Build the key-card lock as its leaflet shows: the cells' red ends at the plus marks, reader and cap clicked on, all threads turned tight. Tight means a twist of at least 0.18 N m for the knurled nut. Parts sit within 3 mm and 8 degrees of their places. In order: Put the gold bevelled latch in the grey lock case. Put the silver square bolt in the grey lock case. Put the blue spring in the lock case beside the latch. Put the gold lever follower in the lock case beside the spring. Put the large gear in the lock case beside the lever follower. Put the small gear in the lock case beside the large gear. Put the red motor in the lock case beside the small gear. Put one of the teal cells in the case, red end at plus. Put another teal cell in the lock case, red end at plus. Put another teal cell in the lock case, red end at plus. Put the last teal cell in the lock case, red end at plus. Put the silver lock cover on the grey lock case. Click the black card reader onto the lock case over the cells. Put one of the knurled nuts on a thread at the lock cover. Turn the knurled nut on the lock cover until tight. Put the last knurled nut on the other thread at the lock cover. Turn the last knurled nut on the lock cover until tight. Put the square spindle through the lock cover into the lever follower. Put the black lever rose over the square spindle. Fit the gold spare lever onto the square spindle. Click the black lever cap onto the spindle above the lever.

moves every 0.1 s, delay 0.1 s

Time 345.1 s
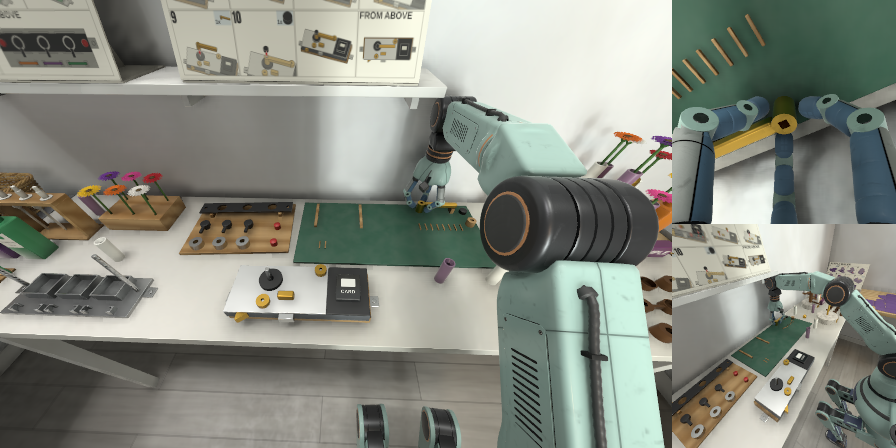C545 R563607379500600500451500587031t500477646i520512646m480512646e557542292 E503545

Rt500505500i497498500m503498500
hold
Rt500505500i497498500m503498500
Rt500505500i497498500m503498500
Rt500505500i497498500m503498500
Rt500503500i497498500m504498500
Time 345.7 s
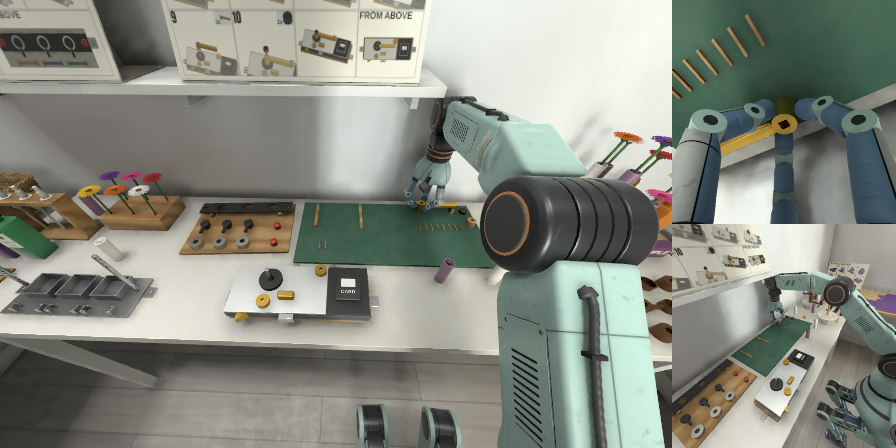C545 R563607379500600500451500587020t500484647i516509646m484509646e557542292 E503545

Rt500499499i499499500m504498500
Rt500502499m501500500
Rt500511496i489494495m510494495
Rt500517492i482490489m517490489
Rt500516492i481490489m518489489
R500500501i482490489
hold
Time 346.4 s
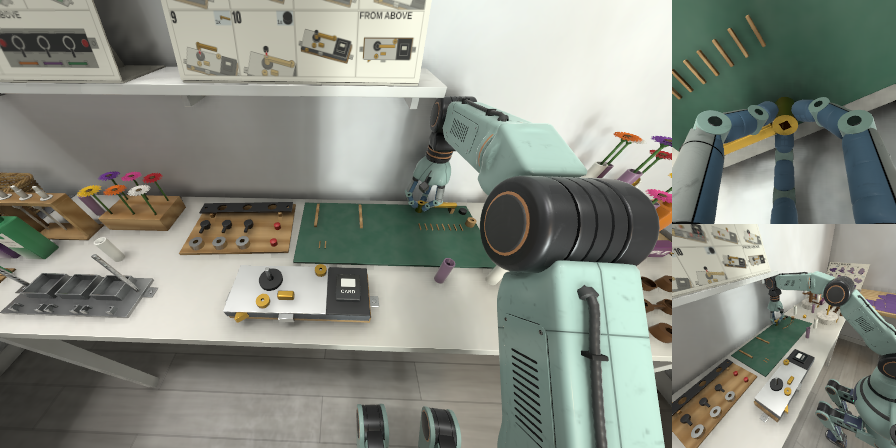C545 R563607379500600500451500587015t500486646i514508646m486508646e557542293 E503545

Rt500517491i480489488m519488487
Ri479488486m520487486
R500498500t500520488i476486483m524485482
R500495500m524485483
R500491501i476487484
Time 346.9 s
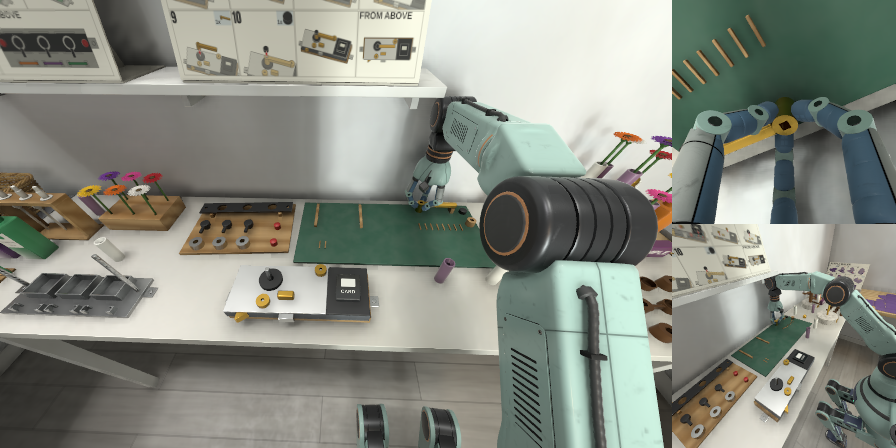C545 R563607379500600500451500587014t500486646i514508645m486508646e557542292 E503545

R500488501
R499488497502500501500
R498491492504500503500
R496495485505500504500
R493499480507500504500
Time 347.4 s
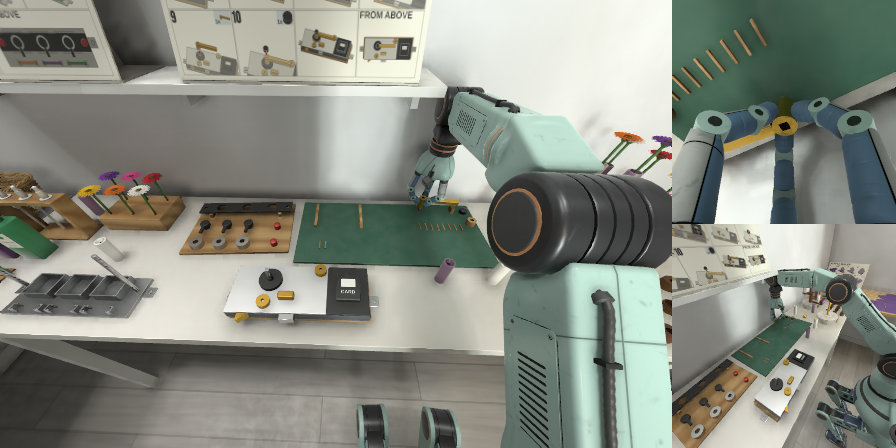C545 R563602377497600504451495587014t500486646i514508645m486508646e558536287 E503545

R490502476507500504500
R486504473507500505500
R480504472506500504500
R474500471504501502500
R467497471
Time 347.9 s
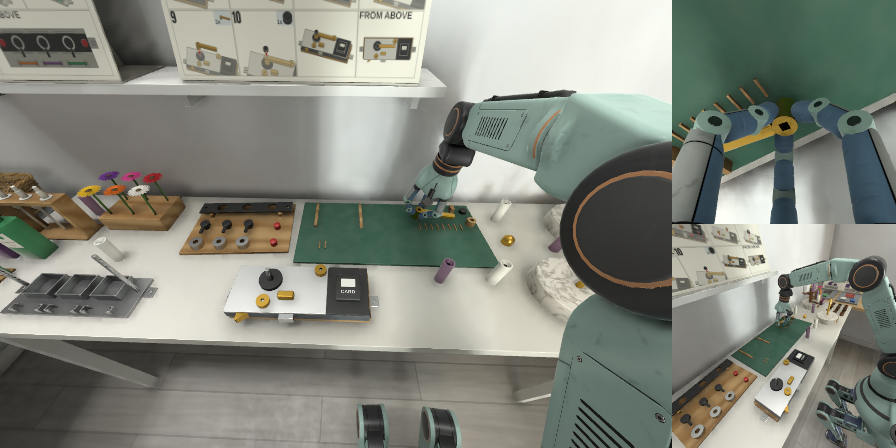C545 R554603363490598516452481586014t500486646i514508645m486508646e555520267 E503545

R461494472499500499500
R456491474497500498500
R451489474496500498500
R448487473495500497500
R447485474495500497500
